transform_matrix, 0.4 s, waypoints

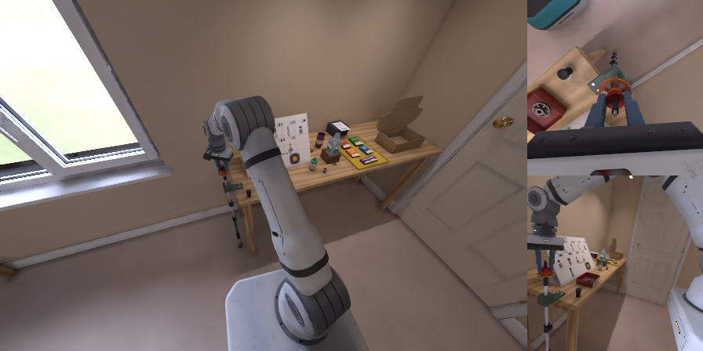R 658 179 158, 1 0 -100, 44 90 0, 26. Camera 3 132 749, 68 -16 -71, -23 -97 0
matrix: -0.897 0.443 0.012 0.658 0.443 0.897 -0.002 0.179 -0.012 0.003 -1.000 0.158; gripper: 0.026

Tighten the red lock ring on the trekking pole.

matrix: -0.201 0.980 0.009 0.658 0.980 0.201 0.004 0.178 0.002 0.010 -1.000 0.158; gripper: 0.000
